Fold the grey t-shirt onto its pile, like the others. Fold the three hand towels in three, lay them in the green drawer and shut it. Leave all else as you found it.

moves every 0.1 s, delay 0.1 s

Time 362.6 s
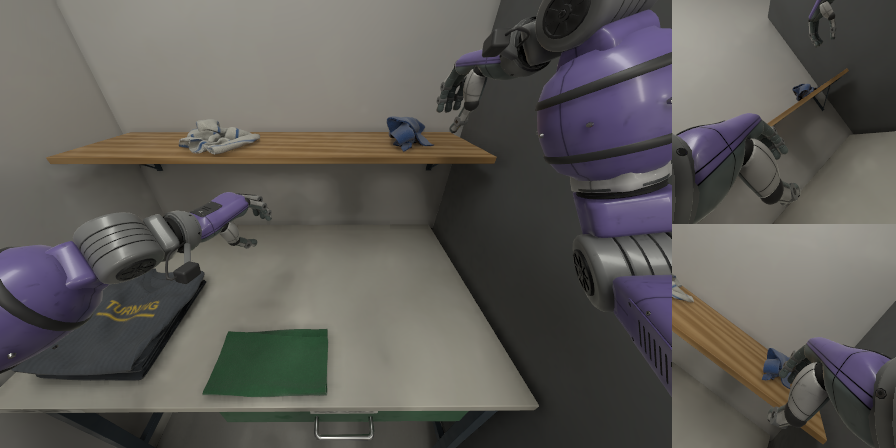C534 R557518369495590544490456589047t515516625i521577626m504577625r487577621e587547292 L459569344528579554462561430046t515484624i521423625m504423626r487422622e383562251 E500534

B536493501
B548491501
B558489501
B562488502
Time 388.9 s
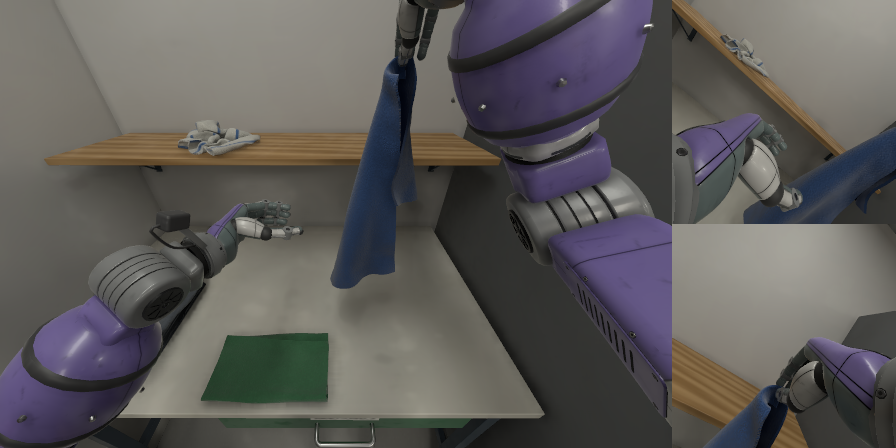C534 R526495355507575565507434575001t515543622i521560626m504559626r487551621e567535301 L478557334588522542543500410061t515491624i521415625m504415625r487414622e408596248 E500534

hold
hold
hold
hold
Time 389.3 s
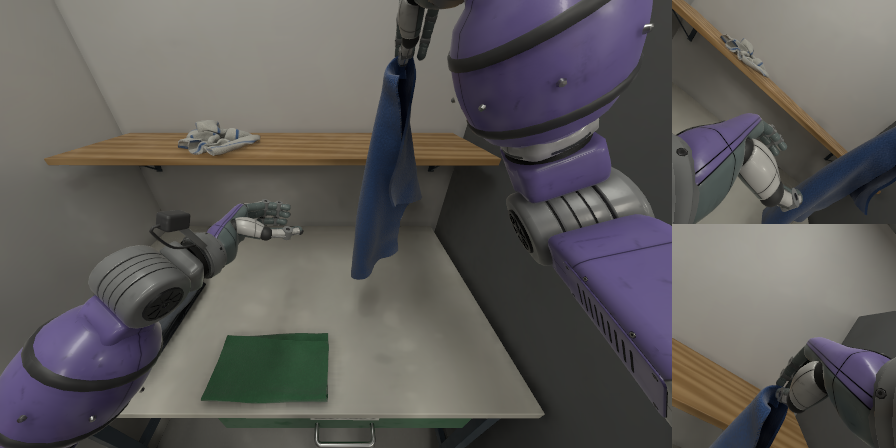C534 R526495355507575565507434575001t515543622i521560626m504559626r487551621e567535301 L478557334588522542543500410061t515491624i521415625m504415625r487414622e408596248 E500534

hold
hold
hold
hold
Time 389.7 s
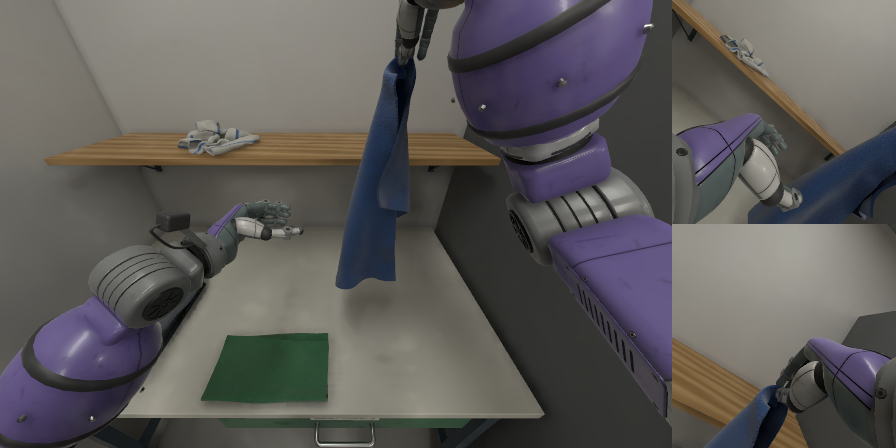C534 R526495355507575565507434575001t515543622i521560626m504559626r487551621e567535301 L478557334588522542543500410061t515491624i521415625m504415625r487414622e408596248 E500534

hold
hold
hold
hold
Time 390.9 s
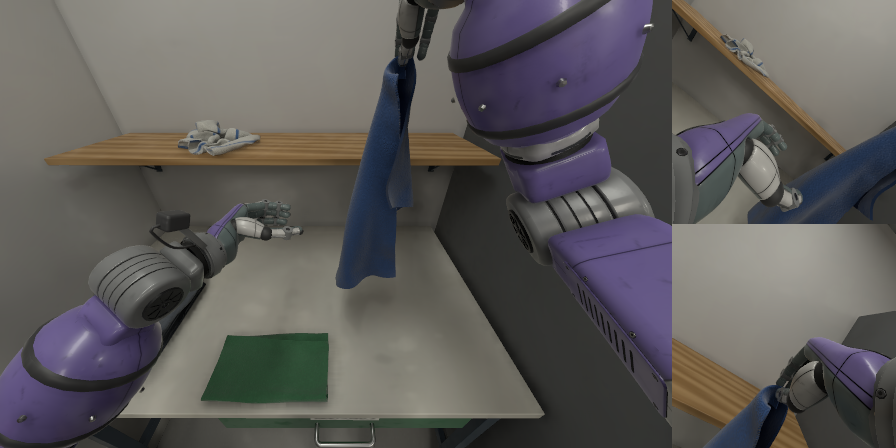C534 R526495355507575565507434575001t515543622i521560626m504559626r487551621e567535301 L478557334588522542543500410061t515491624i521415625m504415625r487414622e408596248 E500534

hold
hold
hold
hold
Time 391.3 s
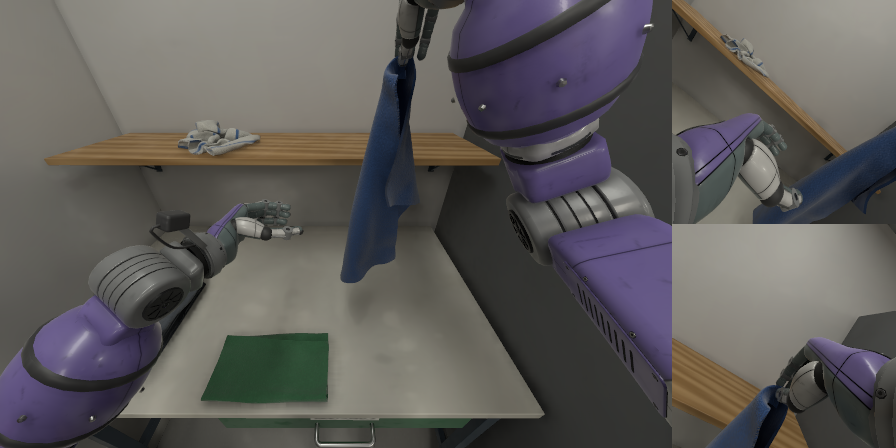C534 R526495355507575565507434575001t515543622i521560626m504559626r487551621e567535301 L478557334588522542543500410061t515491624i521415625m504415625r487414622e408596248 E500534

hold
hold
hold
hold
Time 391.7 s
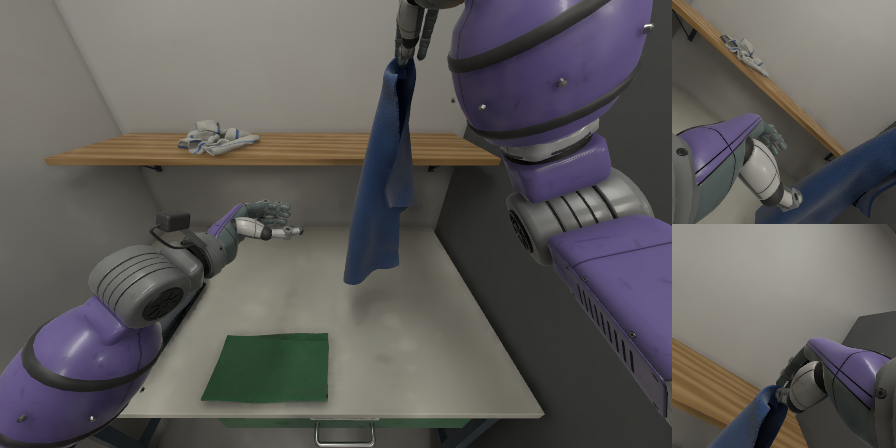C534 R526495355507575565507434575001t515543622i521560626m504559626r487551621e567535301 L478557334588522542543500410061t515491624i521415625m504415625r487414622e408596248 E500534

hold
hold
hold
hold
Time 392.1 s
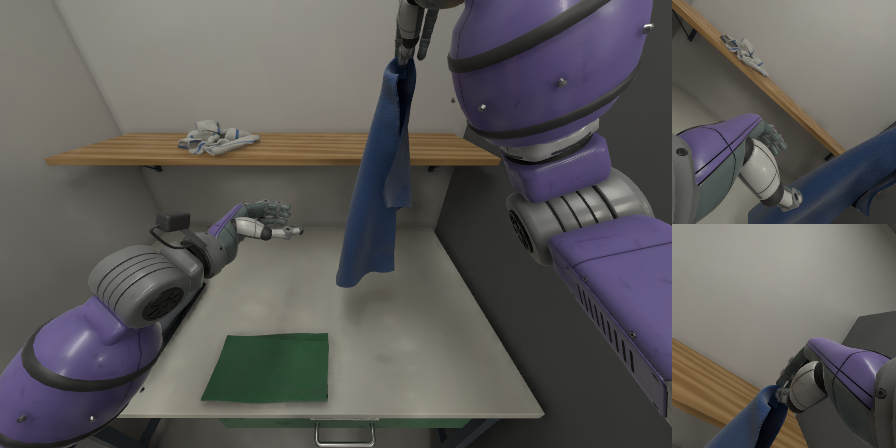C534 R526495355507575565507434575001t515543622i521560626m504559626r487551621e567535301 L478557334588522542543500410061t515491624i521415625m504415625r487414622e408596248 E500534

hold
hold
hold
hold
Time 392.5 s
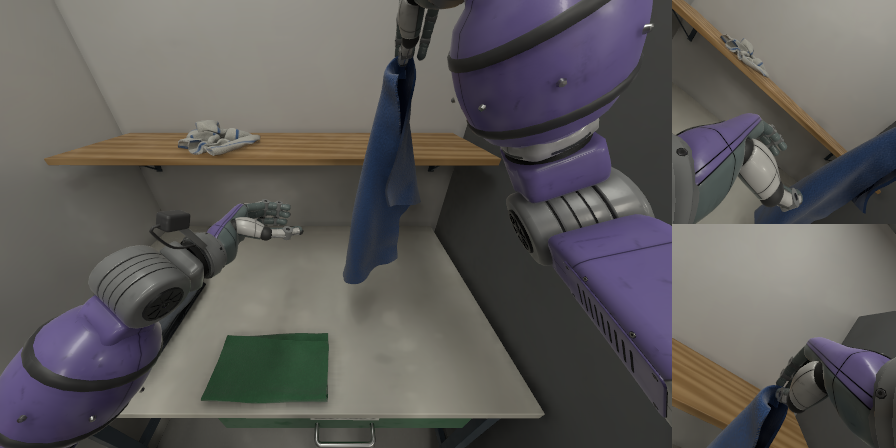C534 R526495355507575565507434575001t515543622i521560626m504559626r487551621e567535301 L478557334588522542543500410061t515491624i521415625m504415625r487414622e408596248 E500534

hold
hold
hold
hold
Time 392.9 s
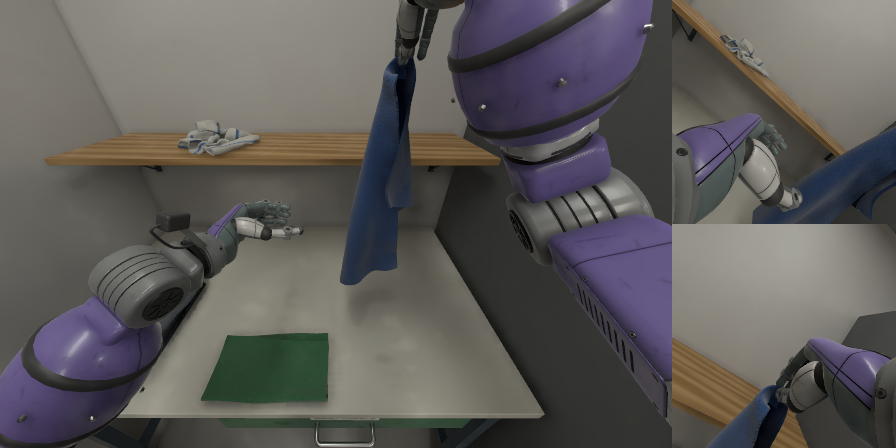C534 R526495355507575565507434575001t515543622i521560626m504559626r487551621e567535301 L478557334588522542543500410061t515491624i521415625m504415625r487414622e408596248 E500534

hold
hold
hold
hold
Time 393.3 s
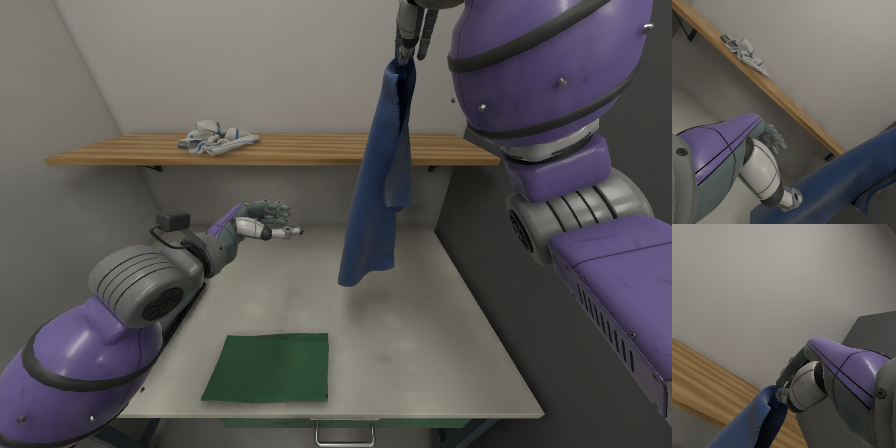C534 R526495355507575565507434575001t515543622i521560626m504559626r487551621e567535301 L478557334588522542543500410061t515491624i521415625m504415625r487414622e408596248 E500534

hold
hold
hold
hold
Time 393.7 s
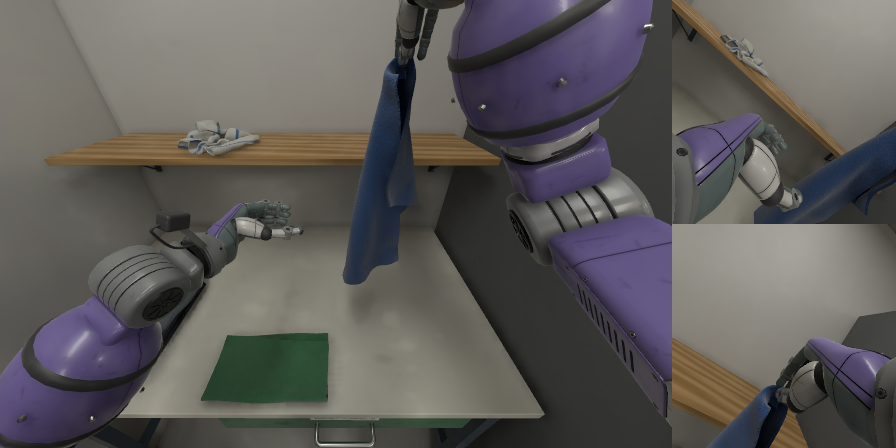C534 R526495355507575565507434575001t515543622i521560626m504559626r487551621e567535301 L478557334588522542543500410061t515491624i521415625m504415625r487414622e408596248 E500534

hold
hold
hold
hold
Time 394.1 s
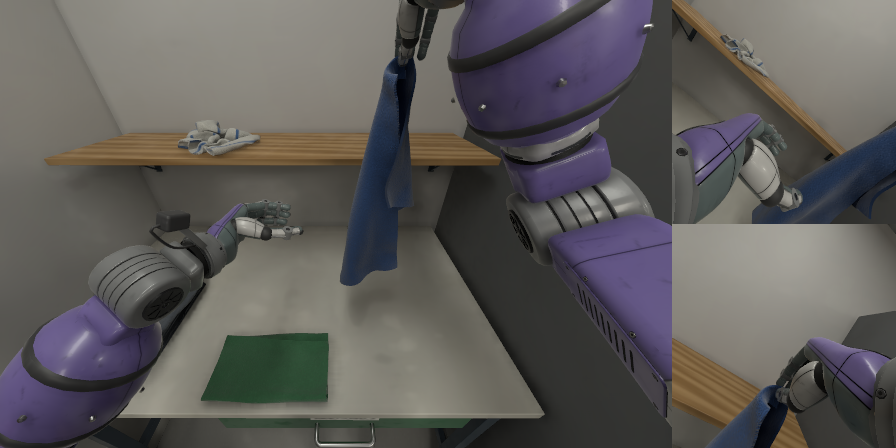C534 R526495355507575565507434575001t515543622i521560626m504559626r487551621e567535301 L478557334588522542543500410061t515491624i521415625m504415625r487414622e408596248 E500534

hold
hold
hold
hold
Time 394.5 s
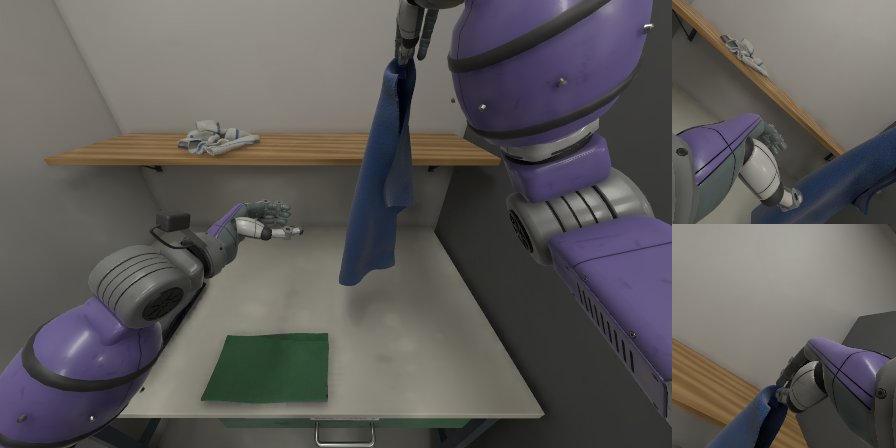C534 R526495355507575565507434575001t515543622i521560626m504559626r487551621e567535301 L478557334588522542543500410061t515491624i521415625m504415625r487414622e408596248 E500534

hold
hold
hold
hold
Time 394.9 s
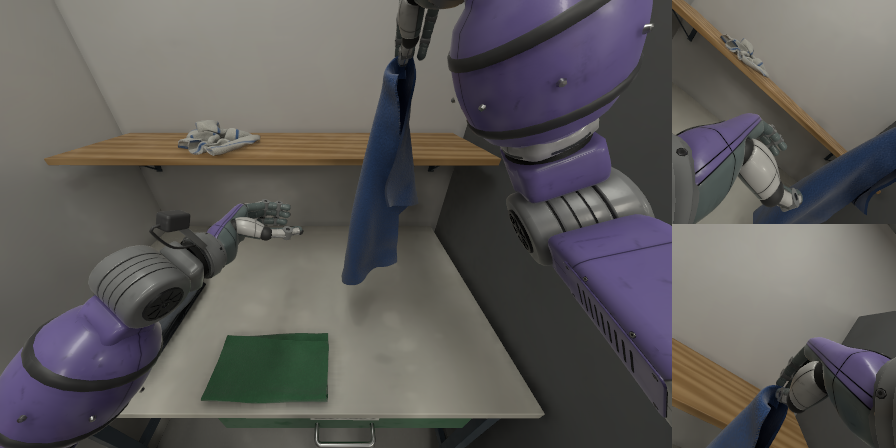C534 R526495355507575565507434575001t515543622i521560626m504559626r487551621e567535301 L478557334588522542543500410061t515491624i521415625m504415625r487414622e408596248 E500534

hold
hold
hold
hold
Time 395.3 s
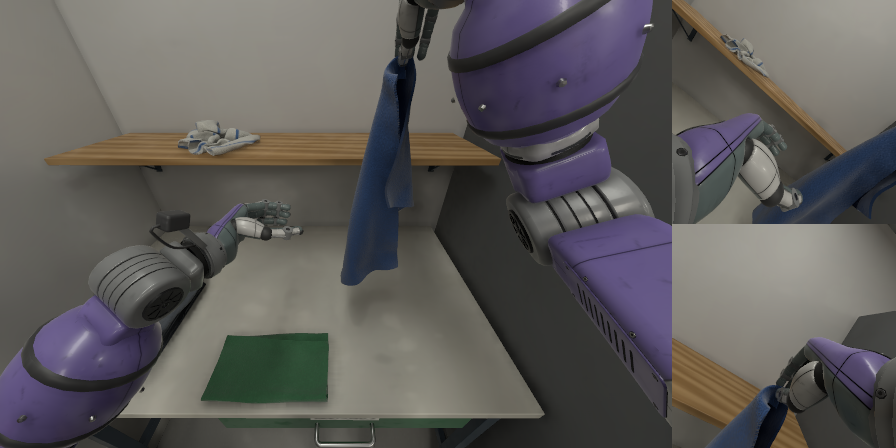C534 R526495355507575565507434575001t515543622i521560626m504559626r487551621e567535301 L478557334588522542543500410061t515491624i521415625m504415625r487414622e408596248 E500534

hold
hold
hold
hold
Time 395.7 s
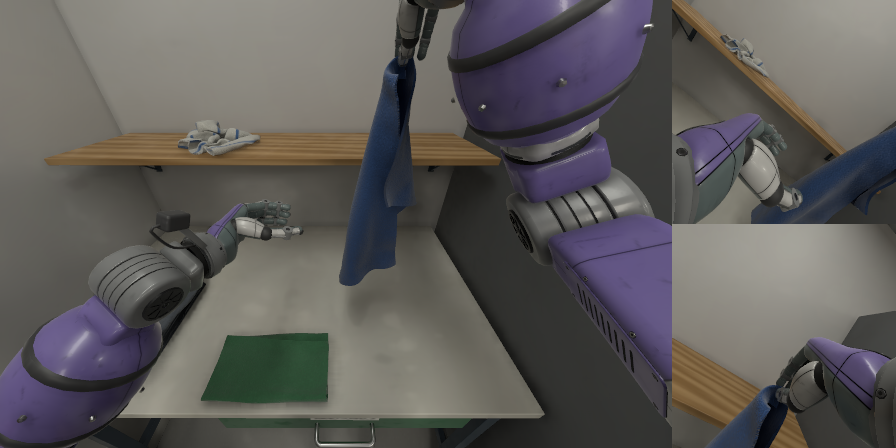C534 R526495355507575565507434575001t515543622i521560626m504559626r487551621e567535301 L478557334588522542543500410061t515491624i521415625m504415625r487414622e408596248 E500534

hold
hold
hold
hold
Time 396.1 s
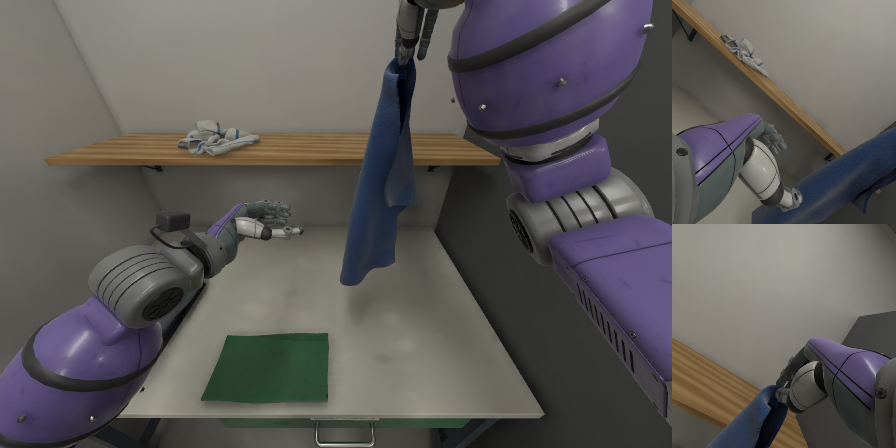C534 R526495355507575565507434575001t515543622i521560626m504559626r487551621e567535301 L478557334588522542543500410061t515491624i521415625m504415625r487414622e408596248 E500534

hold
hold
hold
hold
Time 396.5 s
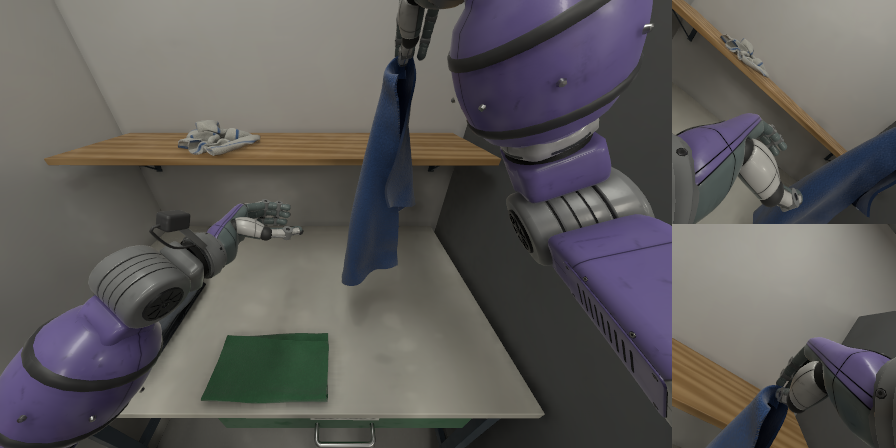C534 R526495355507575565507434575001t515543622i521560626m504559626r487551621e567535301 L478557334588522542543500410061t515491624i521415625m504415625r487414622e408596248 E500534

hold
hold
hold
hold
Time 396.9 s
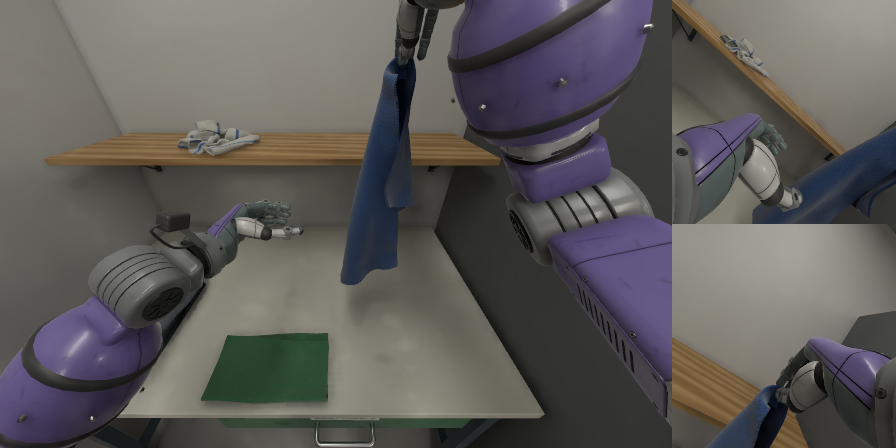C534 R526495355507575565507434575001t515543622i521560626m504559626r487551621e567535301 L478557334588522542543500410061t515491624i521415625m504415625r487414622e408596248 E500534

hold
hold
hold
hold
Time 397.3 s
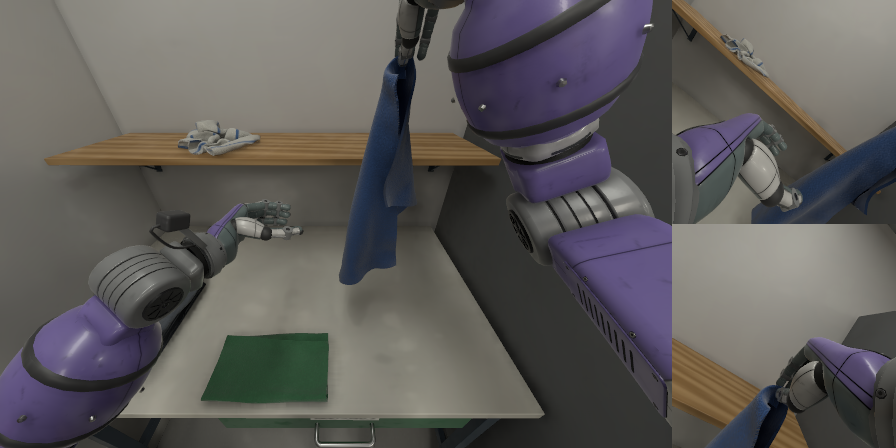C534 R526495355507575565507434575001t515543622i521560626m504559626r487551621e567535301 L478557334588522542543500410061t515491624i521415625m504415625r487414622e408596248 E500534

hold
hold
hold
hold
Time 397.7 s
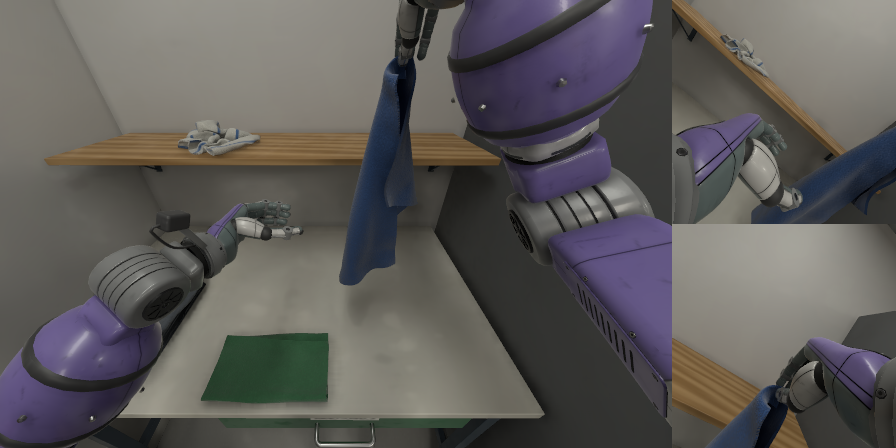C534 R526495355507575565507434575001t515543622i521560626m504559626r487551621e567535301 L478557334588522542543500410061t515491624i521415625m504415625r487414622e408596248 E500534

hold
hold
hold
hold
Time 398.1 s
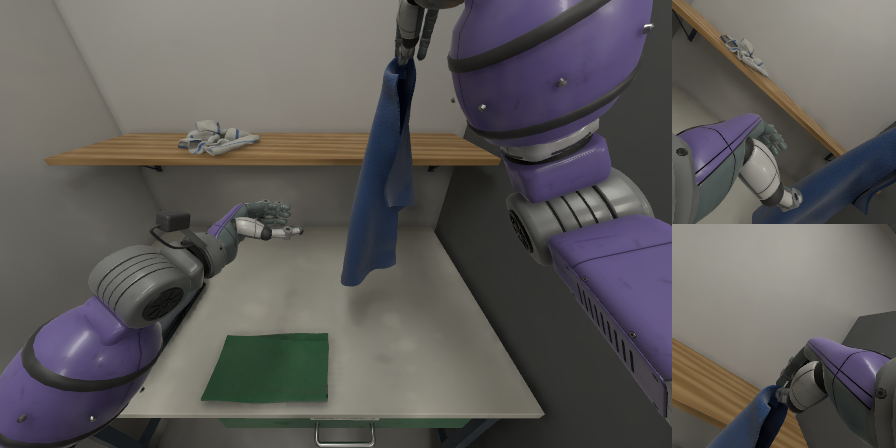C534 R526495355507575565507434575001t515543622i521560626m504559626r487551621e567535301 L478557334588522542543500410061t515491624i521415625m504415625r487414622e408596248 E500534

hold
hold
hold
hold
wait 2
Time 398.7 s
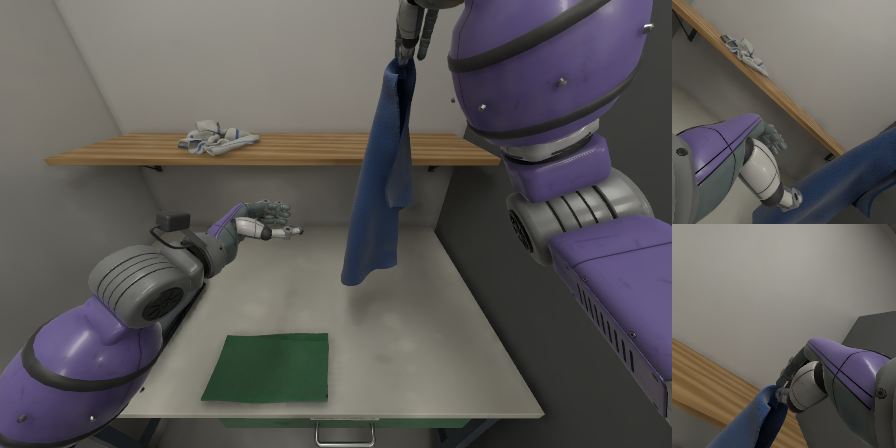C534 R526495355507575565507434575001t515543622i521560626m504559626r487551621e567535301 L478557334588522542543500410061t515491624i521415625m504415625r487414622e408596248 E500534

hold
hold
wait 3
L513493500500502500500t500499500i500501500m500501500r500502500
L526487499500504501500t500498500i500503500m500502500r500503500
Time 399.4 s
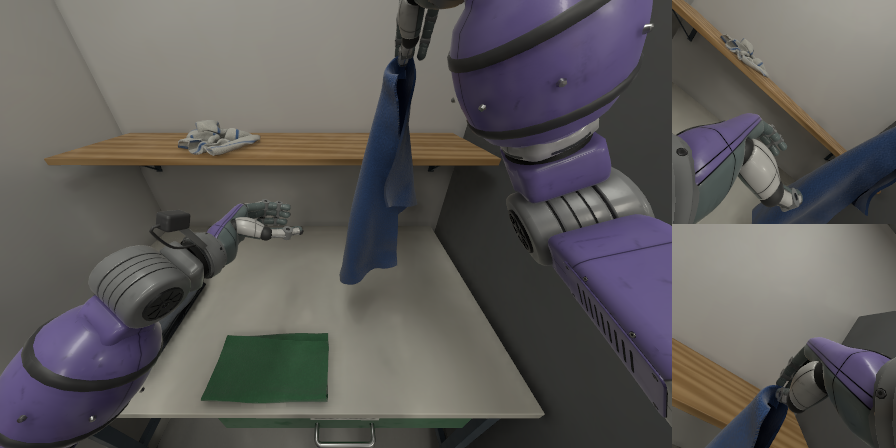C534 R526495355507575565507434575001t515543622i521560626m504559626r487551621e567535301 L479557334588522542543500410061t515491624i521415625m504415625r487414622e408596248 E500534

L534483499499506501500t500495500m500501500
R501500500 L533485499499506502500t500497500m500502500
L531486499499506501500t500496500i500502500r500502500
L529488500500505501500t500493500i500505500m500503500r500503500
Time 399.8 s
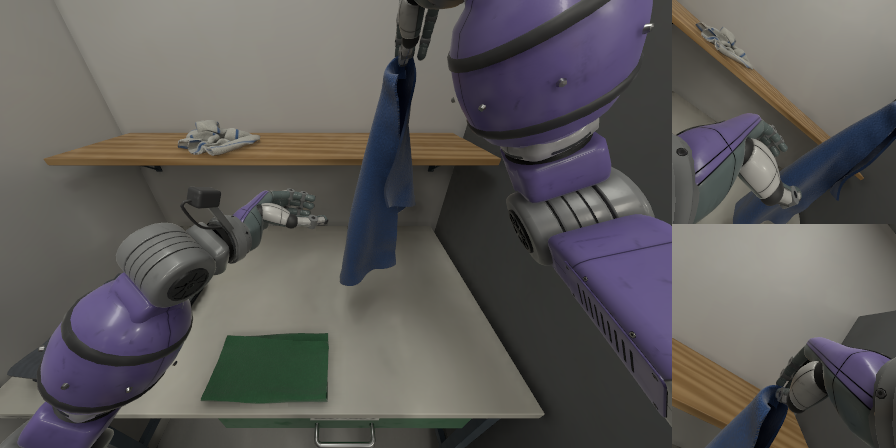C534 R526495355507575565507434575001t515543622i521560626m504559626r487551621e567535301 L492550333591524535536500407055t515488624i521418625m504417625r487417622e415595260 E500534

L528490500500506501500t500500501i501500500m500501500
L527492500500506502500t500495500i500503500m500502500r500503500
L526494500499506502500t500501500i500501500m500502500e513492519
L524496501499505501500t500497499m500501499e513493517
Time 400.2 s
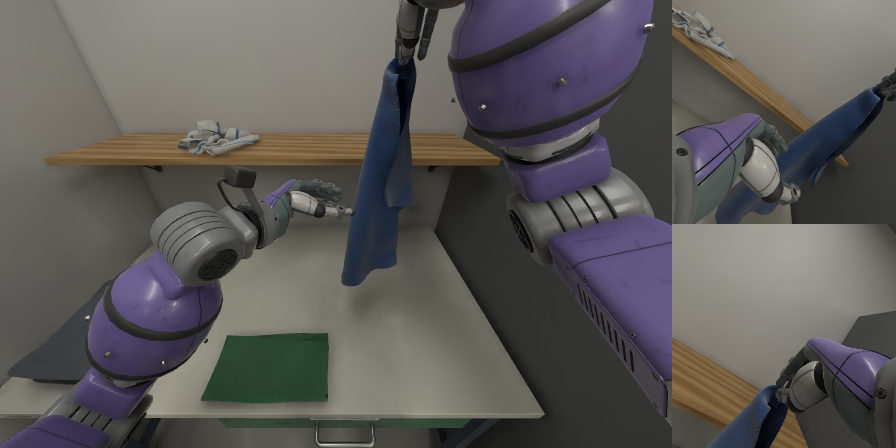C534 R526495355507575565507434575001t515543622i521560626m504559626r487551621e567535301 L503547333593526527528500404049t515484625i521420625m504419625r487420622e423593269 E500534

L523497501500501500500t500502500m500502500
L522499501501497499500t500501500m500502500
L522499500501496499500
L521501501500495499500
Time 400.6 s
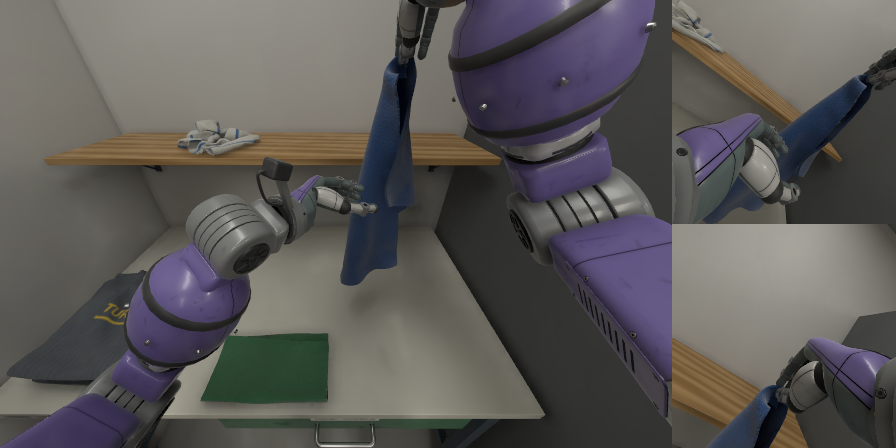C534 R526495354507575565507434575001t515543622i521560626m504559626r487551621e567535301 L513546333593526527528500404047t515484624i521422625m504421625r487421622e430592274 E500534

L520501502500495498500
L519502504500495498500r500501500e516499505
L518503504501495499500i500501500e508494508
L518503504501495499500e505492510
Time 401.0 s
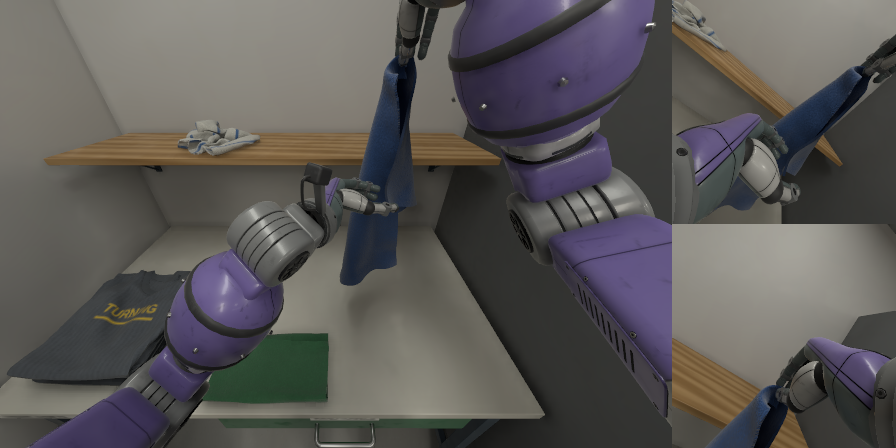C534 R526495355507575565507434575001t515543622i521560626m504559626r487551621e567535301 L521546334591524533534500406047t515484624i521422625m504422625r487421622e440593276 E500534

L516504505501495498500e505493509
L514504505500496499500e504492508
L509503503500498499500e502495505
L503501501500499500500
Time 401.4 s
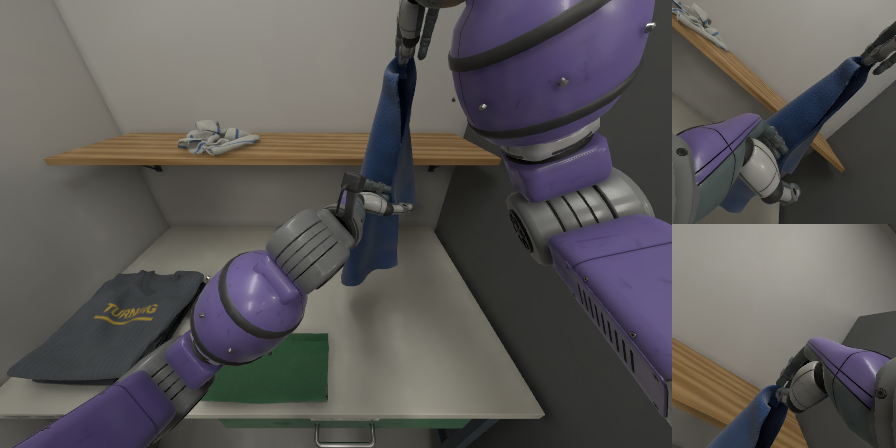C534 R526495355507575565507434575001t515543622i521560626m504559626r487551621e567535301 L527548336589522539540500408047t515484624i521422625m504422625r487422622e442590280 E500534

hold
hold
hold
hold
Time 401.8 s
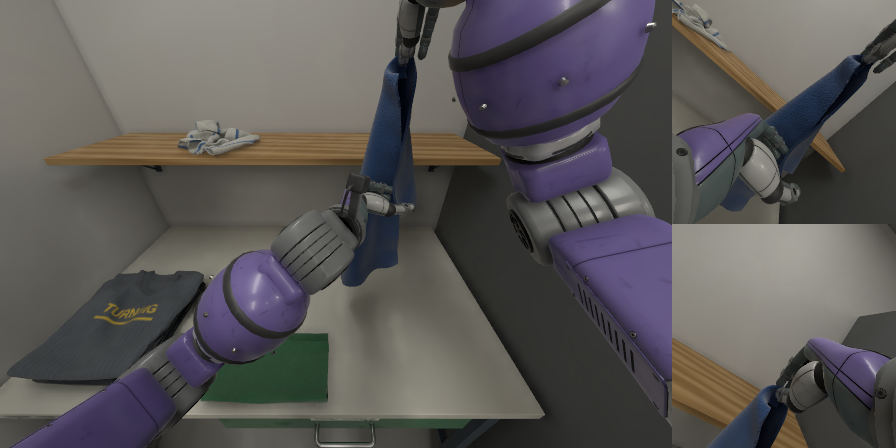C534 R526495354507575565507434575001t515543622i521560626m504559626r487551621e567535301 L527548336589522540541500409047t515484624i521422625m504422625r487422622e442589280 E500534

hold
hold
hold
hold
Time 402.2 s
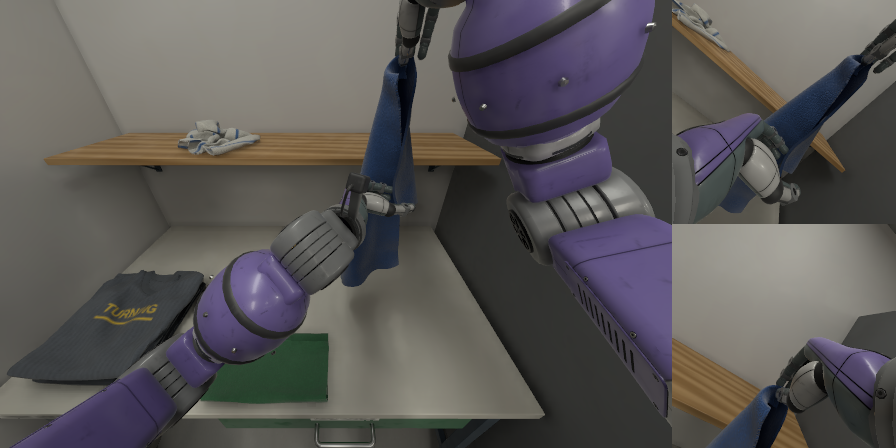C534 R526495355507575565507434575001t515543622i521560626m504559626r487551621e567535301 L527548336589522539540500409047t515484624i521422625m504422625r487422622e442589280 E500534

hold
L501500501t500497500i500503500m500503500r500503500e498497502
L502501503t500496500i500502500m500501500r500506500e496495504
L502501504t501486498i500507499m500504499e497495503
L501501504t500497500i500504500m500504500e499498501
L500500503t500497500i500504500m500505500r500504500e500499501
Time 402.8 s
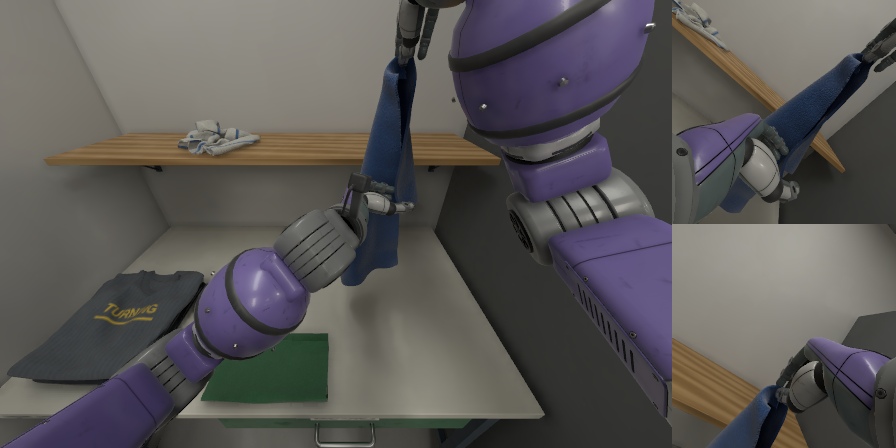C534 R526495355507575565507434575001t515543622i521560626m504559626r487551621e567535301 L528548338589522540540500409040t515479624i521425625m504424625r487427622e441588282 E500534

L500500503t499499501i500503501m500504501r500505500e499500501
L499500503i500504500m500504500r500505500
L499499502t500497500i500504500m500505500r500505500
L499500502t500496500i500505500m500505500r500505500
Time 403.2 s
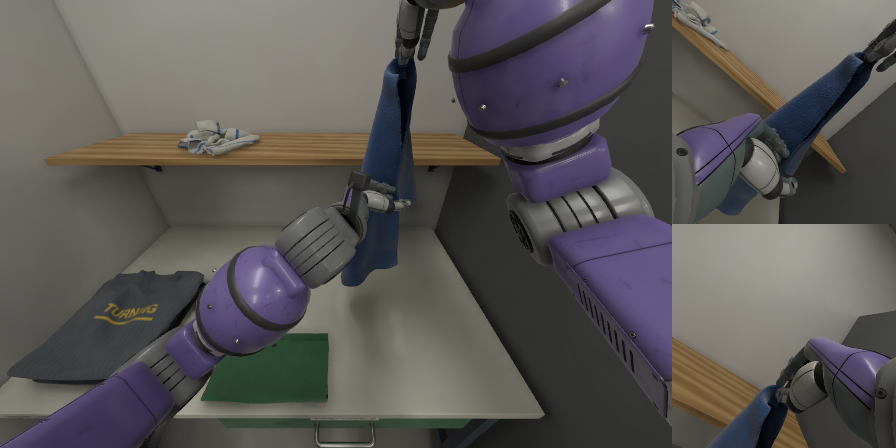C534 R526495355507575565507434575001t515543622i521560626m504559626r487551621e567535301 L528548339589522539540500409030t515475624i521430625m504429625r487432622e441588282 E500534

L499500502t500496500i500504500m500505500r500506500
L499500503t500496500i500504500m500505500r500505500
L499500502t500496500i500505500m500505500r500506500
L499500502t500496500i500505500m500505500
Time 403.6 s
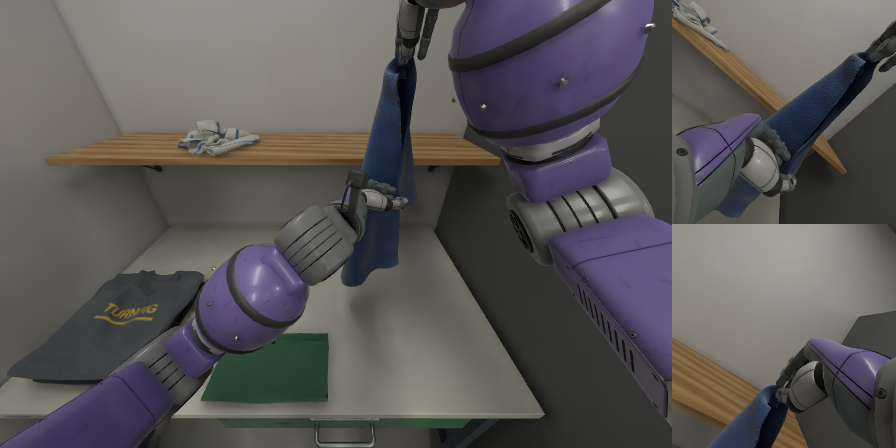C534 R526495355507575565507434575001t515543622i521560626m504559626r487551621e567535301 L528548340589522539540500409020t515471624i521436625m504435625r487438622e440587282 E500534

L499500502t500496500i500505500m500505500
Lt500496500i500505500m500505500r500506500
L499500501t500496500i500505500m500505500
L499500500t500496500i500505500m500505500r500506500
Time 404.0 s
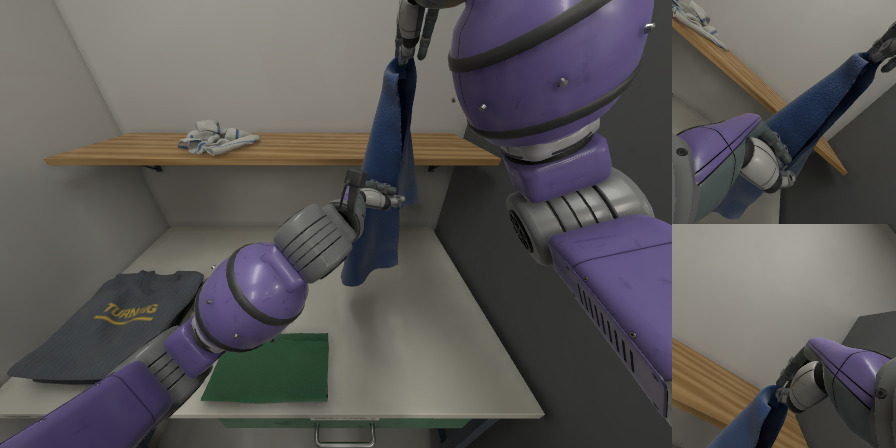C534 R526495355507575565507434575001t515543622i521560626m504559626r487551621e567535301 L527548341589522539540500409010t515466624i521441625m504442625r487443622e440587282 E500534

Lt500495500i500506500m500505500r500506500
Lt500495500i500506500m500505500r500506500
Lt500495500i500506499m500506500
Lt500493499i500507498m500506499
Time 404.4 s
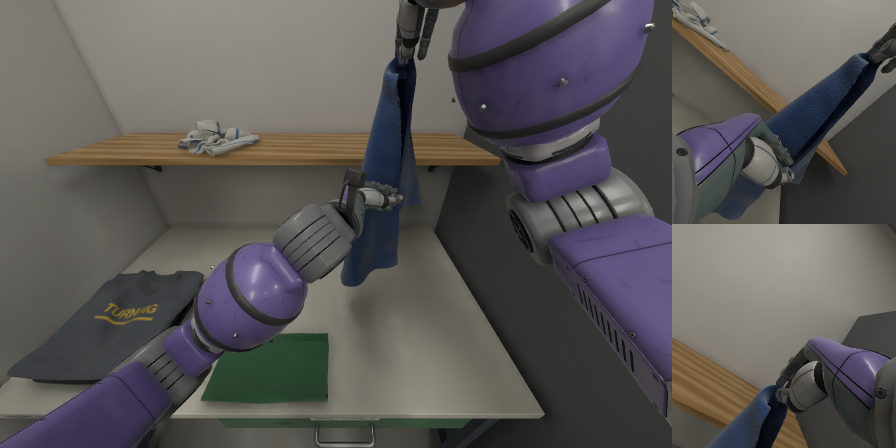C534 R526495355507575565507434575001t515543622i521560626m504559626r487551621e567535301 L527548341589522539540500409001t515463625i521446626m504447626r487451622e440587282 E500534

Lt500491497m500503498
Lt502478492i499513495m501507496
Lt503468486i498519492m501510494
Lt504465483i497521490m501511494
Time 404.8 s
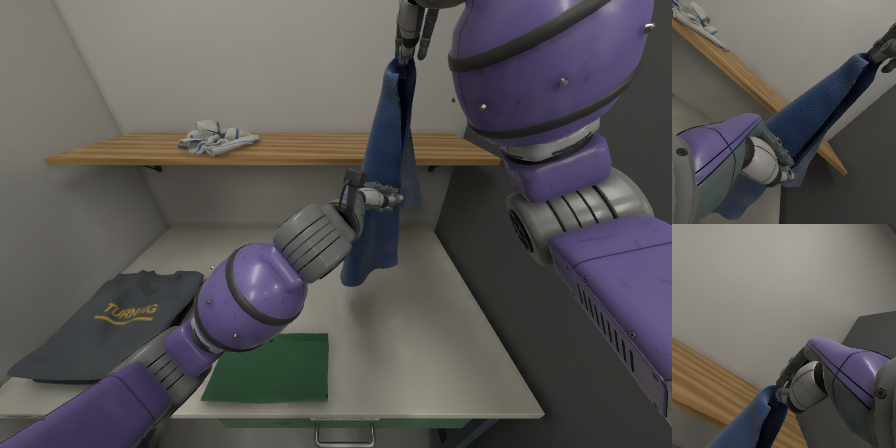C534 R526495355507575565507434575001t515543622i521560626m504559626r487551621e567535301 L527548341589522539540500409000t516463625i522448626m504448626r487453622e440587282 E500534

hold
Li498521490
Lt504467484
hold
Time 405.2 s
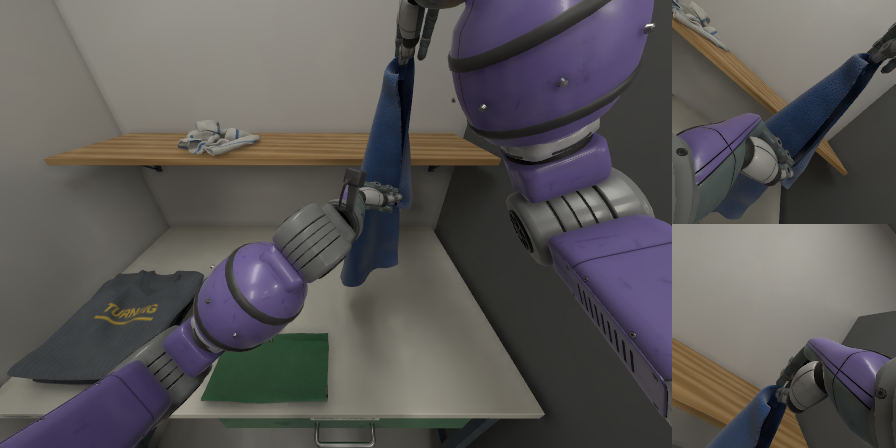C534 R526495355507575565507434575001t515543622i521560626m504559626r487551621e567535301 L527548341589522539540500409000t515459624i522449626m503450625r487453622e440587282 E500534

hold
hold
hold
hold
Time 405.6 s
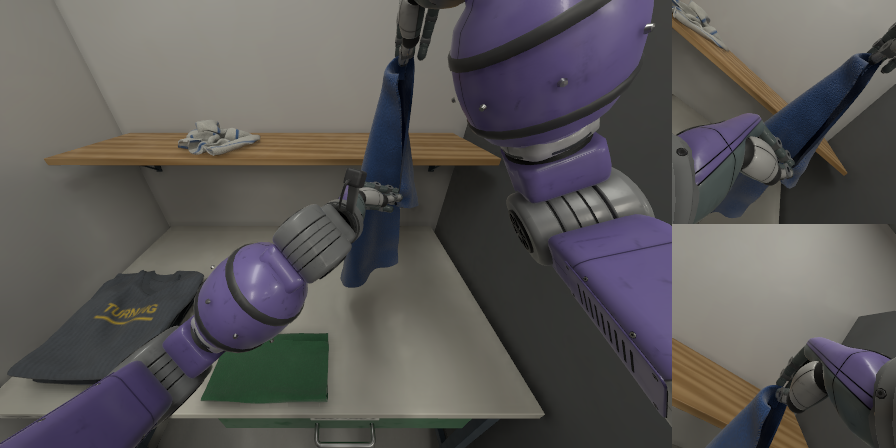C534 R526495355507575565507434575001t515543622i521560626m504559626r487551621e567535301 L527548341589522540540500409000t515459624i522449626m503450625r487453622e440587282 E500534

Lm502510495
hold
hold
hold
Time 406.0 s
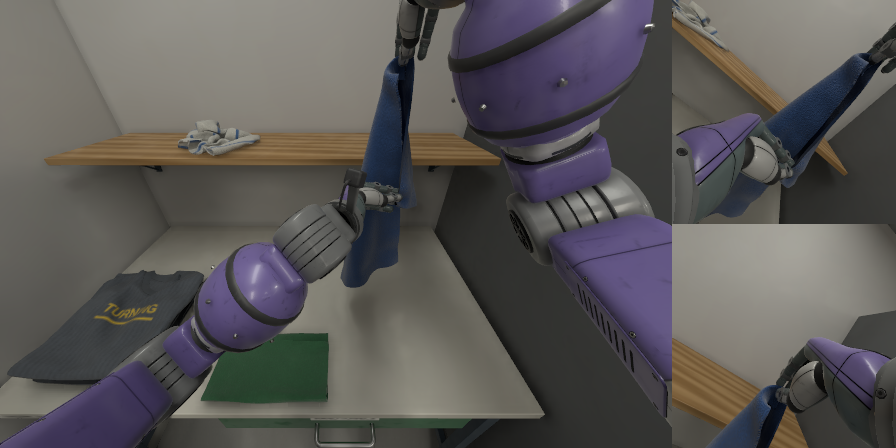C534 R526495355507575565507434575001t515543622i521560626m504559626r487551621e567535301 L527548341589522539540500409000t515458624i522449626m503450625r487453622e440587282 E500534

hold
hold
hold
hold
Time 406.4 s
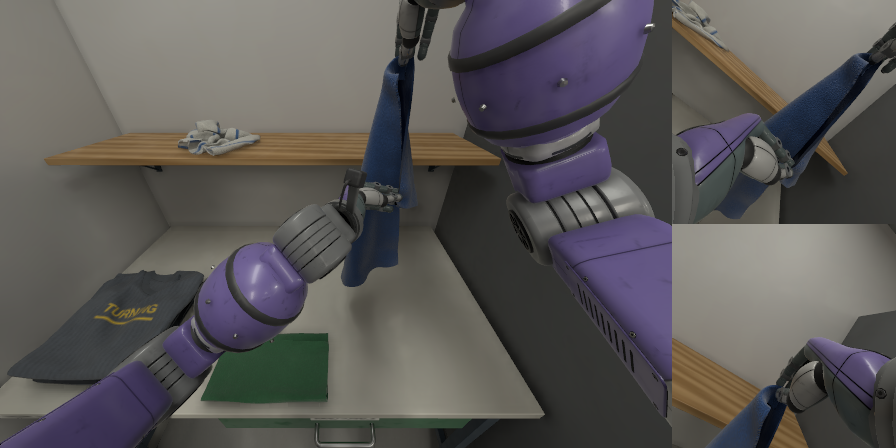C534 R526495355507575565507434575001t515543622i521560626m504559626r487551621e567535301 L527548341589522540540500409000t515458624i522449626m503450625r487453622e440587282 E500534

hold
hold
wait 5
L501500499500498500500t504471486i497519491m502509496r500499500e501498502
L502500497500495500500t502481492i498512495m502505497r500497500e503497503
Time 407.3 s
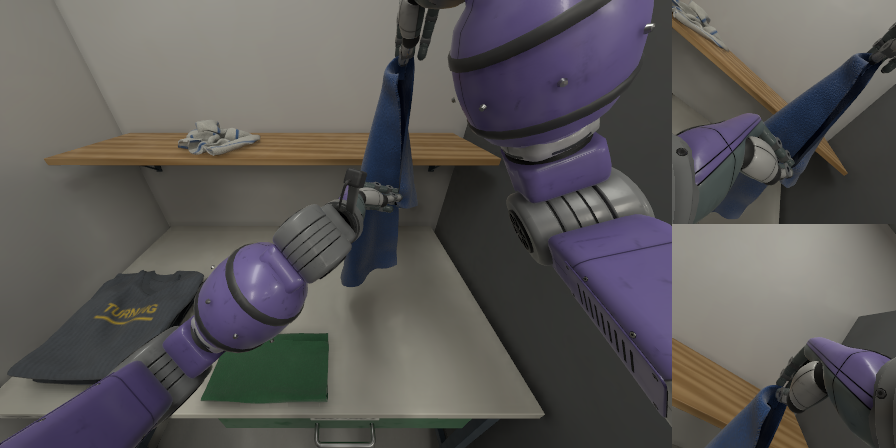C534 R526495355507575565507434575001t515543622i521560626m504559626r487551621e567535301 L527548341589522540540500409000t515458624i522449626m503450625r487453622e440587282 E500534

L503500496500494500500t501499498i499498499m501495499r500493500e507499503
L503500496500494500500t500501500i499498500m501497500r500495500
L502501497500495500500t500507500i499491500m500491500r501493500
L502500497500495500500t500505500i499497498m500495500r500496500
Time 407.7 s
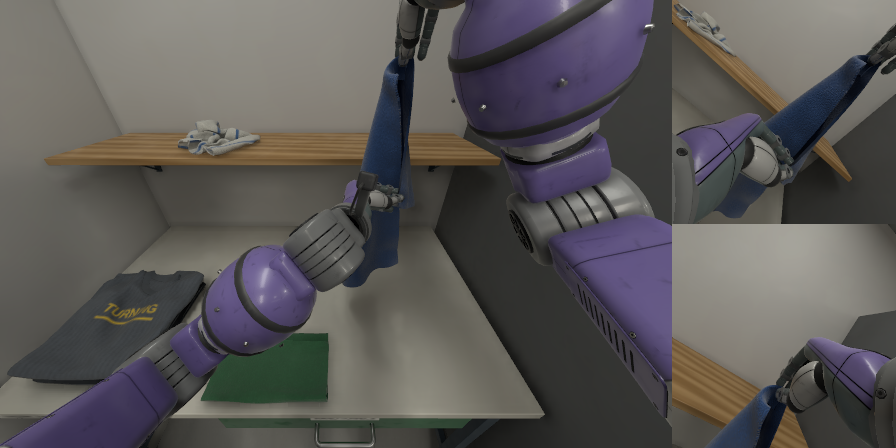C534 R526495355507575565507434575001t515543622i521560626m504559626r487551621e567535301 L528548340586522546547500412000t515459624i522445626m504447625r487448622e442587283 E500534

L502500497500494500500t500510500i499492498m500490500r500492500
L502499496500494500500t500503500i500499499m500498500r500496500
L503500496500494500500t500506500i500494500m500495500r500492500
L503500497500494500500i500497501
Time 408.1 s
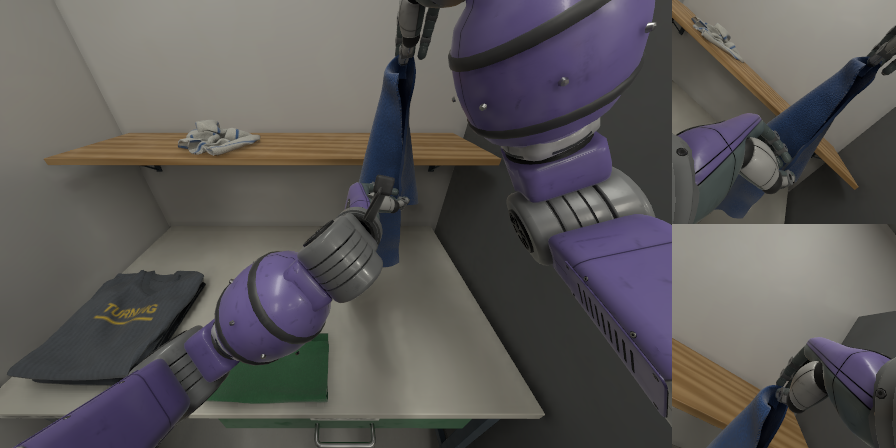C534 R526495355507575565507434575001t515543622i521560626m504559626r487551621e567535301 L528548338582522553554500416014t515468624i521439625m504438625r487441622e447588283 E500534

L503500497500494500500t500508500i500492501m500492500r500491500
L502499496500494500500t500503500i500498500m500497500r500497500
L502500496500494500500t500507500i500494500m500493500r500493500
L502500497500494500500t500502500i500498500m500498500r500498500
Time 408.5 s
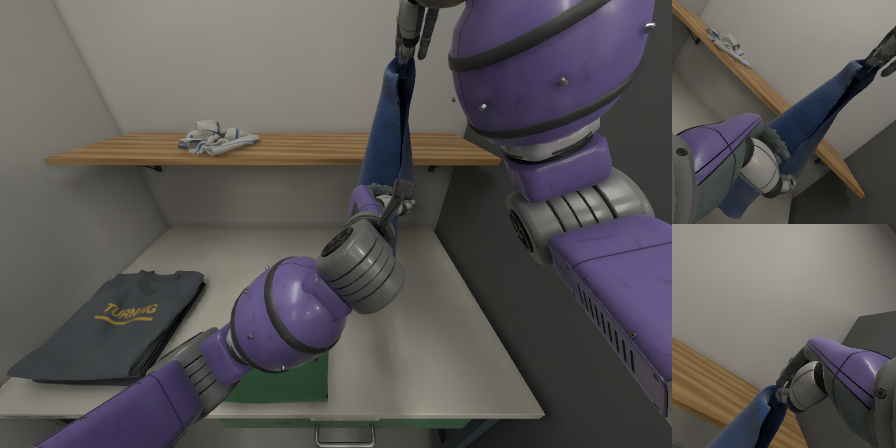C534 R526495355507575565507434575001t515543622i521560626m504559626r487551621e567535301 L529548337577522559561500421025t515473624i521433625m504433625r488433622e452588282 E500534

L503500497500494500500t500507500i500493500m500493500r500493500
L503500497500495500500i500495500
L501499498500497500500
hold
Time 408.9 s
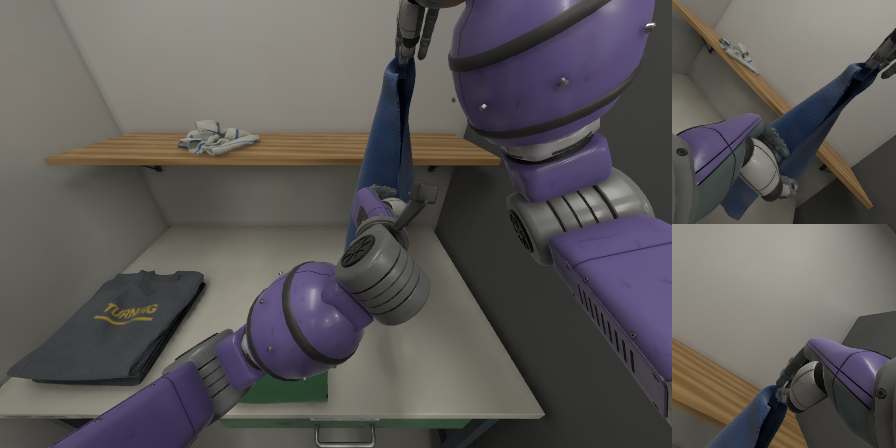C534 R526495355507575565507434575001t515543622i521560626m504559626r487551621e567535301 L530548336572522565567500426036t515479624i521428625m504427625r487427622e457588282 E500534

L500500500
hold
hold
hold
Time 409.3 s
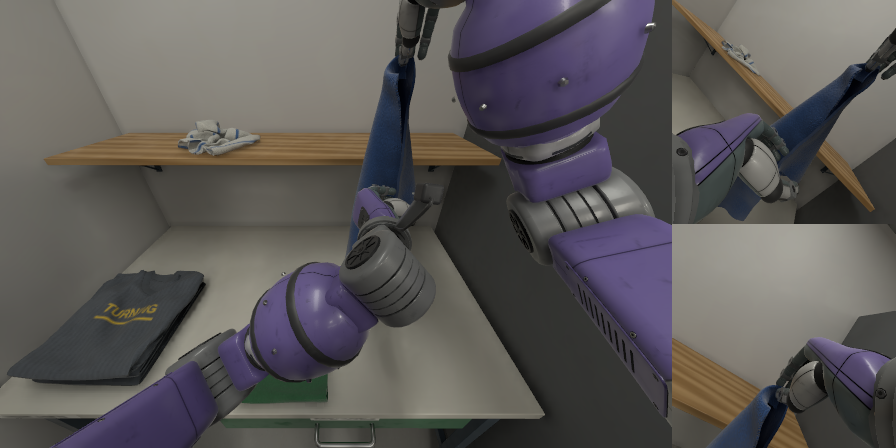C534 R526495355507575565507434575001t515543622i521560626m504559626r487551621e567535301 L530548336572522566568500426040t515481624i521426625m504426625r487425622e458588282 E500534

hold
hold
hold
hold
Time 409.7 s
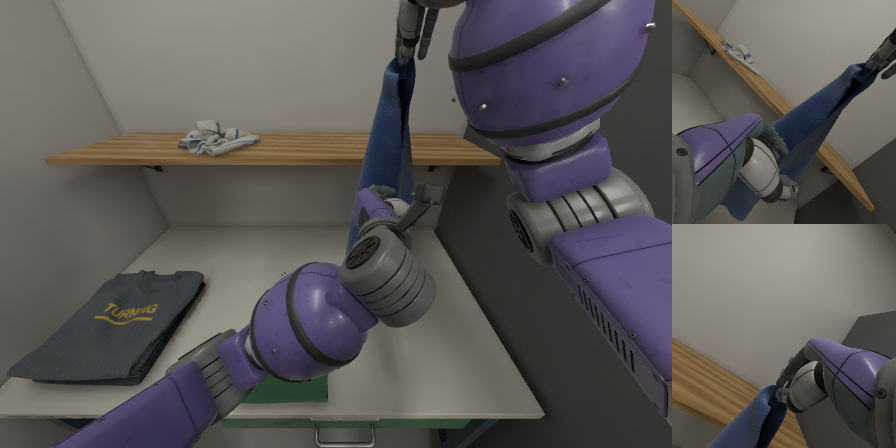C534 R526495355507575565507434575001t515543622i521560626m504559626r487551621e567535301 L530548336572522566568500426040t515481624i521426625m504426625r487425622e458588282 E500534

hold
hold
hold
hold
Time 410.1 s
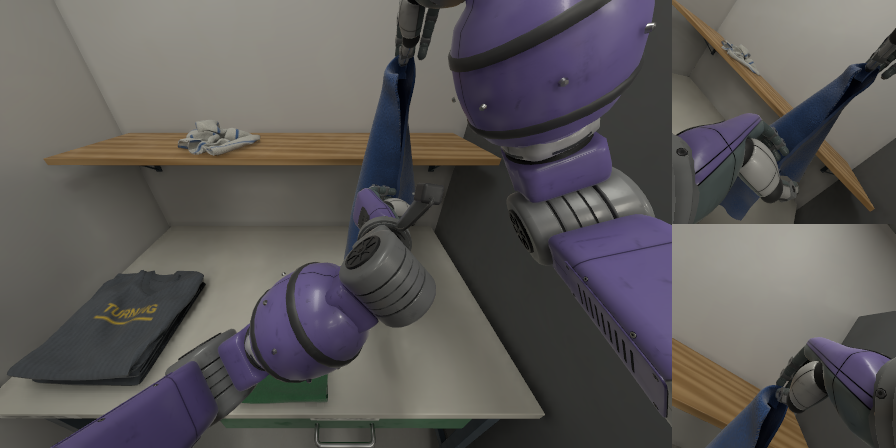C534 R526495355507575565507434575001t515543622i521560626m504559626r487551621e567535301 L530548336572522566568500426040t515481624i521426625m504426625r487425622e458588282 E500534

hold
hold
hold
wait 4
L503500502e501497503
